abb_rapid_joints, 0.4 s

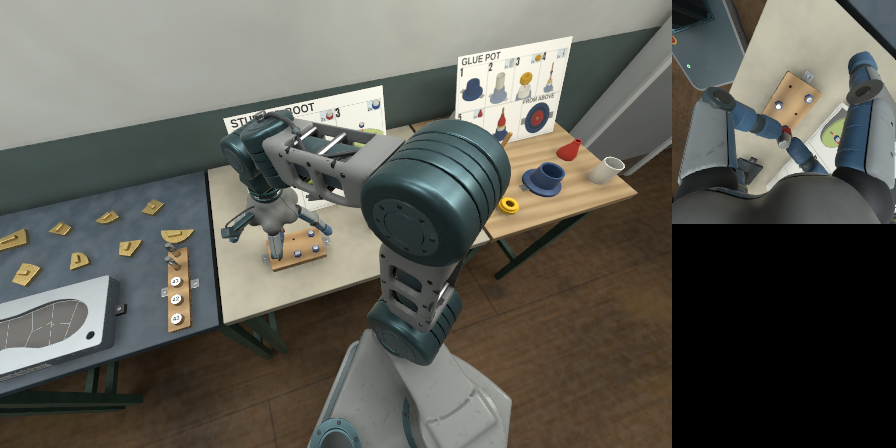R joints -52 -24 4 115 0 61 45, 241 445 940, 0 1 -100, 86 51 1, 14, tips 0 -16 127, 106 0 151, 0 17 127, -107 0 151. Torso joints 535. Base. Head 25 57. Camera 3 193 1494, 49 23 -84, 43 -90 0
MoveAbsJ [-52.3,-23.6,3.6,114.8,0.3,61.2,45.2], vmax, fine, tool0;
g_MoveTo 14.4;
Set_thumb [0.0,-16.5,126.9];
Set_index [106.4,0.0,151.0];
Set_middle [0.0,17.0,126.9];
Set_ring [-107.0,0.0,150.9];
Set_torso [535.4];
Set_base [0.0,0.0,0.0];
Set_head [25.3,57.5];

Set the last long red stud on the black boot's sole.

MoveAbsJ [-46.9,-27.6,-7.8,112.0,-0.1,75.6,26.2], vmax, fine, tool0;
g_MoveTo 0.0;
Set_thumb [0.0,-14.5,125.1];
Set_index [98.8,0.0,154.8];
Set_middle [0.0,14.3,124.3];
Set_ring [-99.4,0.0,154.8];
